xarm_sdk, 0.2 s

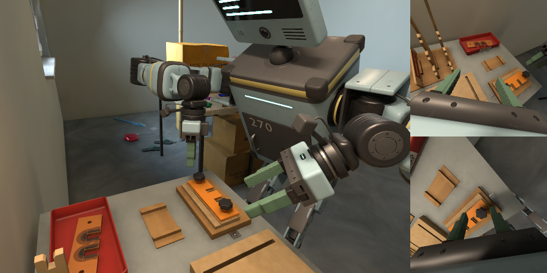R 403 -77 115, 10 9 -99, -68 -72 -13, 50. L 492 209 195, 52 -61 -59, -76 -64 -1, 80. Base. Camera 800 417 453, -62 -68 -38, -75 66 4
right.set_servo_cartesian([403.2, -77.0, 115.0, -172.3, -0.3, -43.5])
right.set_gripper_position(387)
left.set_servo_cartesian([492.2, 209.4, 194.6, -178.7, -53.5, -50.9])
left.set_gripper_position(619)
base.move(0.0, 0.0, 0.0)

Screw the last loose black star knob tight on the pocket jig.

right.set_servo_cartesian([422.6, -106.1, 130.6, -163.7, -5.8, -23.9])
right.set_gripper_position(472)
left.set_servo_cartesian([492.3, 208.7, 194.6, -178.7, -53.5, -50.9])
